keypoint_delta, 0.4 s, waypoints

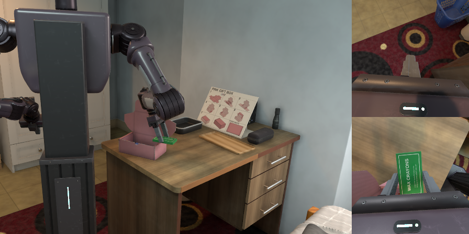R -34 499 1313, 34 93 -13, -35 0 -94, 55. L -647 524 1392, -14 77 63, 98 0 21, 0. Base. Camera 610, 1 29 96, 100 -4 0

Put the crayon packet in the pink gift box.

R382502568497501482495500504 L499500501505501501496501499 B500500500
